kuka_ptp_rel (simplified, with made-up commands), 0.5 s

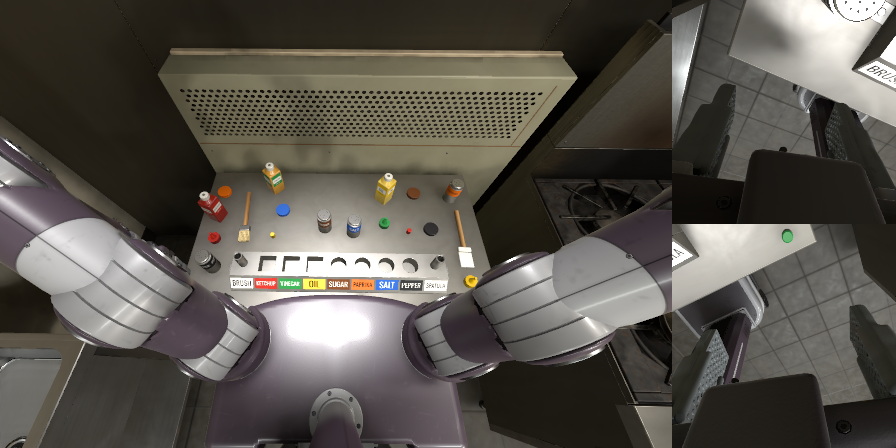R joints 69 8 25 121 0 26 -54, 163 -458 1073, 0 0 -100, -26 -97 0, 94. L joints 56 16 29 116 -1 20 -41, 226 436 1026, -1 -1 -100, 24 -97 1, 70. Torso joints 829. Base. Head 0 60. Camera 7 0 1688, 50 0 -87, 0 -100 0

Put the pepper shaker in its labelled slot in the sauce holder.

R: PTP_REL {A1 0.06, A2 -0.05, A3 0.01, A4 0.05, A5 0.03, A6 -0.02, A7 -0.09}
L: PTP_REL {A1 -12.41, A2 9.03, A3 0.85, A4 -7.99, A5 0.29, A6 -1.85, A7 10.48}
